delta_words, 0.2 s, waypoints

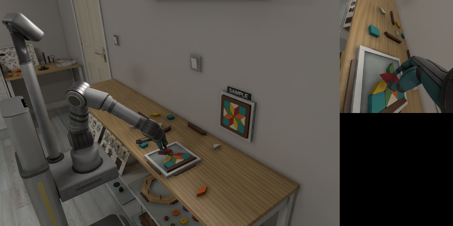R -61 691 1003, 21 98 0, 18 -4 98, 13, tips 13 21 105, 13 57 105, 6 36 56. Base. Camera 764, -2 44 90, 100 5 0

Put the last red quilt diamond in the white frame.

R right 1 near 1 tipaway 0 close 13t500506499i501494498m500500500 B500515500
